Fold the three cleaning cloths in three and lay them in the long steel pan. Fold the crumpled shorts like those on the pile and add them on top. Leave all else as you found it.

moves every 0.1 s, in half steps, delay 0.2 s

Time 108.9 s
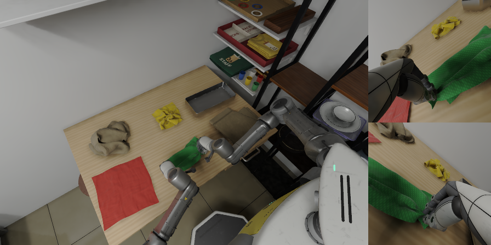C556 R530758374499600501442499581000t517543634i525557635m506558635r489552631e621677387 L485758340500600500558500419000t517456636i524448635m506445638r488449632e468717236

R502496499t501509497 L502496499t502485495
R500488500t501509497 L500490500t502485495
R500480500t501509497 L498480501t502485495
R498470501t501509497 L497470502t502485495
R498464501499500498500t501509497 L497464502t502485495
R497458502t501509497 L498460504t502485495
R498456504t501509497e497470512 L496456505503500500500t502485495e482486516
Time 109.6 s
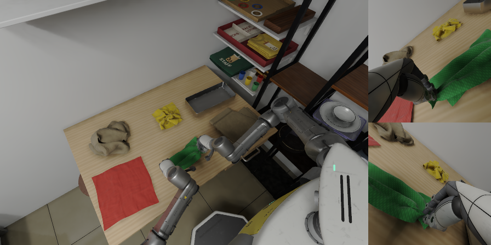C556 R529754375499600501442498581000t517543634i525557635m506558635r489552631e622675388 L484754341500600500558500419000t517456636i524448635m506445638r488449632e468716237

R498456504t501509497e495466514 L495454506t502485495
R498456504t501509497 L495456506500502500500t502485495
R496456505499500498500t501509497 L495456506t502485495
R496456505t501509497 L496456505t502485495
R496456505t501509497 L495456506t502485495
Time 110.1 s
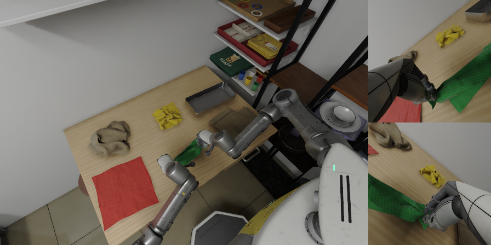C556 R529743376500600501442499581000t517543634i525557635m506558635r489552631e621668391 L483743343500600501558500418000t517456636i524448635m506445638r488449632e464713241

R496456505t501509497 L495456506t502485495
R495456506t501509497e497468510 L493456508t502485495
R495456506t501509497e494466509 L493456508t502485495
R495458506t501509497e496470508 L493456508t502485495
R495456506t501509497e498472507 L493456508t502485495
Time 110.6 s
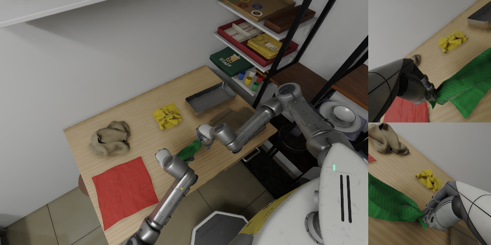C556 R527732378500600500442500581000t517543634i525557635m506558635r489552631e621661393 L481732345500600500557500418000t517456636i524448635m506445638r488449632e461710246

R494456509t501509497e498470507 L494458509t502485495
R493456510t501509497e498468507 L494456509t502485495
R494458509t501509497e496470505 L494458509t502485495
R493456510t501509497e499470506 L492456509t502485495
R493456510t501509497e498474504 L492458509t502485495
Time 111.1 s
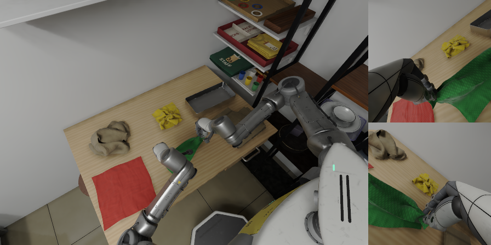C556 R526722380500600500442500581000t517543634i525557635m506558635r489552631e621653395 L479722347500600500557500418000t517456636i524448635m506445638r488449632e459706252

R493458510t501509497e498474504 L490456510t502485495
R493458510t501509497e492470503 L493458510t502485495
R491456512t501509497e495468504 L493458510t502485495
R491456512t501509497e497472502 L491456512t502485495
R491458512t501509497e497472502 L491456512t502485495
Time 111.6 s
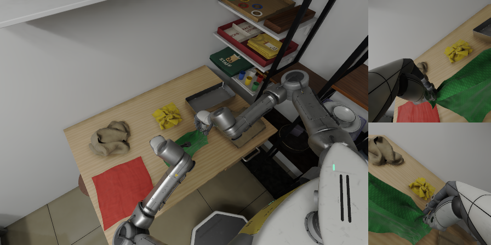C556 R523710384501600500442500581000t517543634i525557635m506558635r489552631e620645396 L477710350500600500557500418000t517456636i524448635m506445638r488449632e456701258

R491462512t501509497e494474502 L493460510t502485495
R493466510t501509497e498478501 L492466509t502485495
R494470509t501509497e496482501 L493472508t502485495
R496478505t501509497e496488501 L496480505t502485495
Rt501509497e496494501 Lt502485495
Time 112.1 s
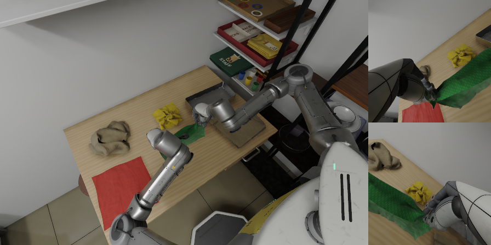C556 R521701387501600500442500581000t517543634i525557635m506558635r489552631e620638396 L474701354500600500557500418000t517456636i524448635m506445638r488449632e454695264

Rt501509497 L502494499t502485495
Rt501509497 Lt502485495
Rt501509497 Lt502485495
Rt501509497 Lt502485495
Rt501509497 Lt502485495
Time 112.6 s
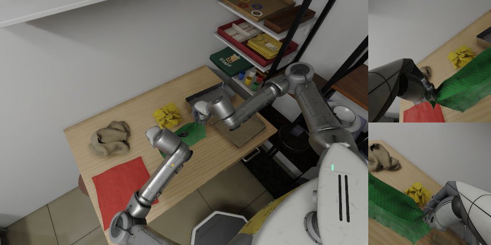C556 R521699388501600500442500581000t517543634i525557635m506558635r489552631e620636396 L474699354500600500557500418000t517456636i524448635m506445638r488449632e453695266

Rt501509497 Lt502485495
R499498496t501509497 Lt502485495
Rt501509497 Lt502485495
Rt501509497 Lt502485495
Rt501509497 L500498497t502485495
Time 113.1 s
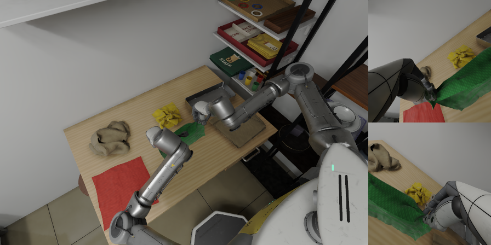C556 R520699388501600500442500581000t517543634i525557635m506558635r489552631e619636396 L474699354500600500557500418000t517456636i524448635m506445638r488449632e453695266

Rt501509497 Lt502485495
Rt501509497 Lt502485495
Rt501509497 Lt502485495
Rt501509497 Lt502485495
Rt501509497 Lt502485495
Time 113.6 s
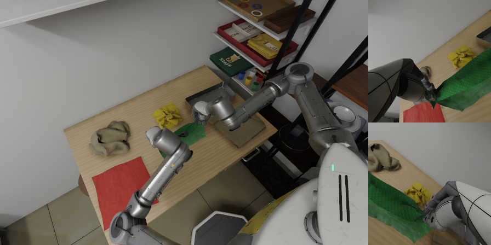C556 R520699388501600500442500581000t517543634i525557635m506558635r489552631e619636396 L474699354500600500557500418000t517456636i524448635m506445638r488449632e453695266

Rt501509497 Lt502485495
Rt501509497 Lt502485495
Rt501509497 Lt502485495
Rt501509497 Lt502485495
Rt501509497 Lt502485495
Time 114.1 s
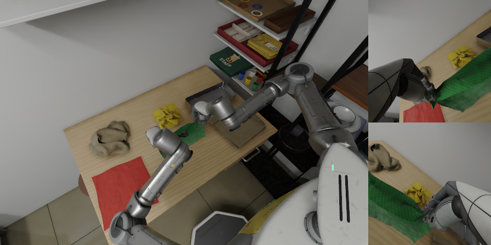C556 R520699388501600500442500581000t517543634i525557635m506558635r489552631e619636396 L474699354500600500557500418000t517456636i524448635m506445638r488449632e453695266

Rt501509497 Lt502485495
R500496500t501509497 L498494501t502485495
R498492504t501509497 L497488502t502485495
R496488508t501509497 L493482508t502485495
R493484510500502503500t501509497 L493476510t502485495
R491482512t501509497 L492472513500498500500t502485495
